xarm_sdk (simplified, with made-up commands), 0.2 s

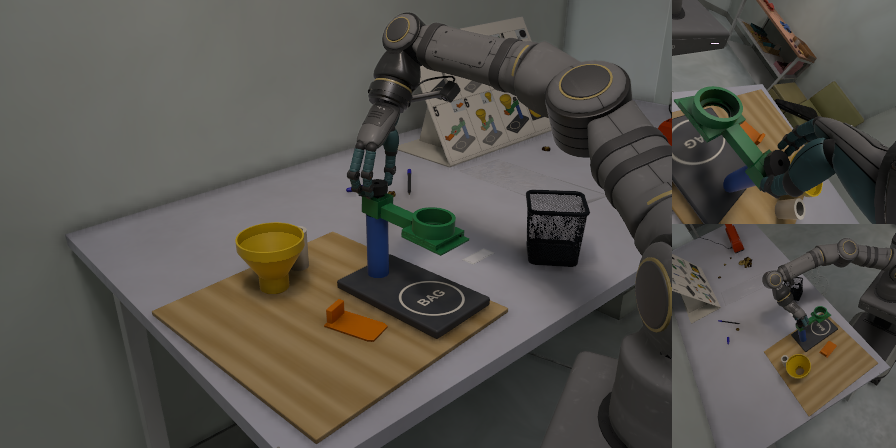R 496 -211 175, 0 0 -100, 14 99 0, 41, tips 13 12 105, 18 66 106, 3 66 105. Base. Camera 84 578 532, 47 -77 -43, -86 -51 -5
arm.set_servo_cartesian([496.0, -211.3, 175.3, 180.0, 0.0, 171.9])
arm.set_gripper_position(434)
arm.move_thumb(12.7, 12.1, 105.1)
arm.move_index(17.8, 66.0, 105.7)
arm.move_middle(3.4, 65.8, 105.3)
base.move(0.0, 0.0, 0.0)

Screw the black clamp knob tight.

arm.set_servo_cartesian([496.1, -211.2, 175.4, 180.0, 0.1, 169.4])
arm.set_gripper_position(282)
arm.move_thumb(12.7, 22.2, 105.1)
arm.move_index(17.8, 56.5, 105.7)
arm.move_middle(3.4, 57.3, 105.3)
base.move(-0.1, 0.0, 0.0)
